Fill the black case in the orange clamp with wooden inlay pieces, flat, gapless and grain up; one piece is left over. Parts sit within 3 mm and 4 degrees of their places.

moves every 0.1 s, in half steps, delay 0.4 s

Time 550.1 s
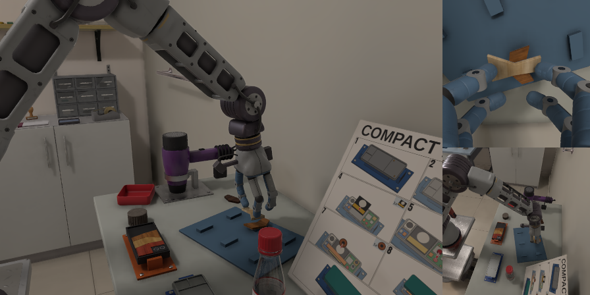C516 R518590445516599506468499595041t518472646i518529647m482520645r482479645e443476398

R408500474502576501500
R407498476500576500500
R404498476499576502500
R401500477500572503500
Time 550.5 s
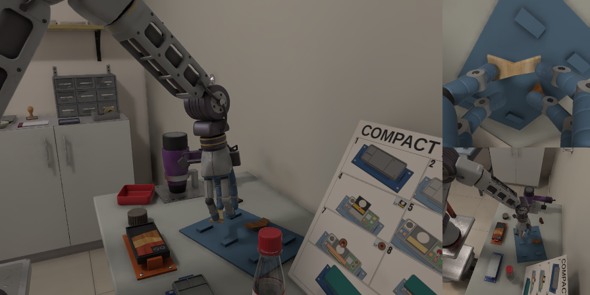C516 R499590439515599497525500597041t518472646i518529647m482520645r482479645e432469396

R403502478502566501500
R412504482500546500500
R427508485499524502500
R453512491
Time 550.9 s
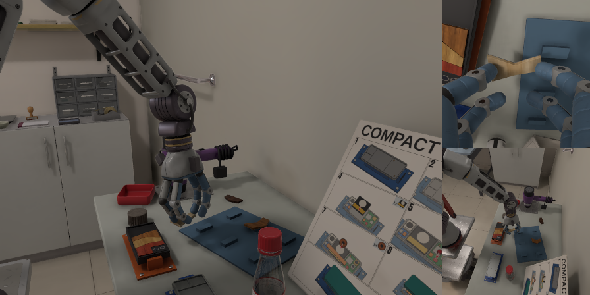C516 R478590433511599490573499568041t518472646i518529647m482520645r482479645e421464392

R478514497
R493510500
hold
R500500500
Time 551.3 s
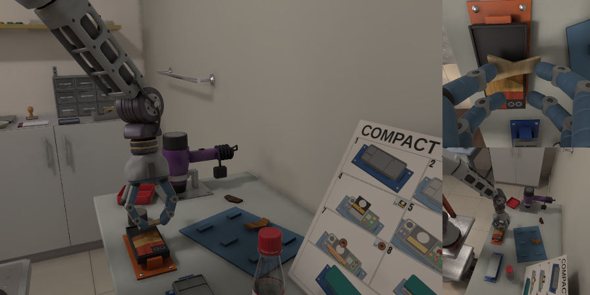C516 R459591429507599488592499539041t518472646i518529647m482520645r482479645e412461388

hold
hold
R500502500501502498500
R500506500500502497500
R500508500
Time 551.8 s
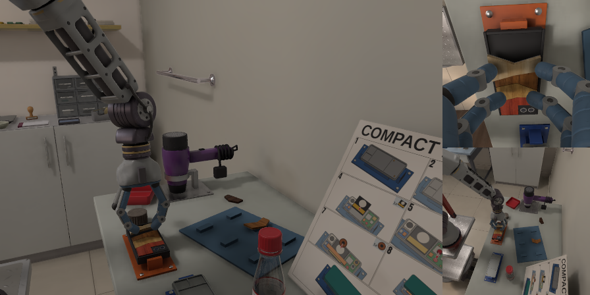C516 R456593428506599488592499539041t518472646i518529647m482520645r482480645e412461389

R502508501
R500506500
R500506500
R501506498
R503504500
